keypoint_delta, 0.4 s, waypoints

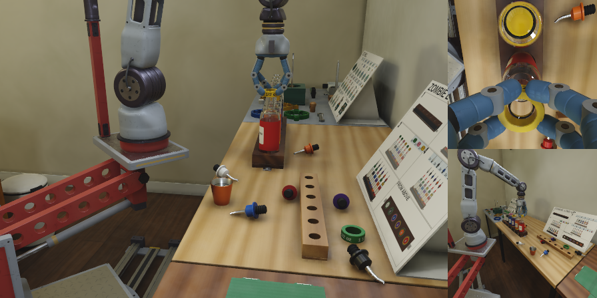R 132 180 1076, 0 100 0, 98 0 -17, 2, tips 20 -8 142, 18 11 144, -18 20 146, -18 -23 147. Base. Camera 400, 0 31 95, 100 1 0

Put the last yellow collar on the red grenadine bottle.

R500528500505499499496499501t498503499i500488494m500479491r500526489
